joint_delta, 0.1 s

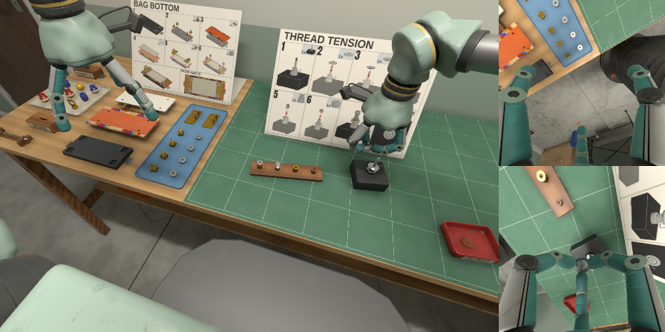R joints 106 21 -111 82 -100 92 -104, 562 -111 924, 0 1 -100, 67 -74 -1, 21, tips 0 -19 132, 16 9 133, -16 9 132. L joints 126 71 -97 116 -121 139 -95, 360 378 1071, 0 0 -100, 0 -100 0, 142, tips 0 82 147, 71 -41 147, -71 -41 147. Torso joints 301. Base. Camera 98 26 1331, 60 21 -77, 32 -95 0

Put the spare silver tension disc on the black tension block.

R505535487493500503455485t500502498i496497497m503498498 L500501499500499500499500 B500500500
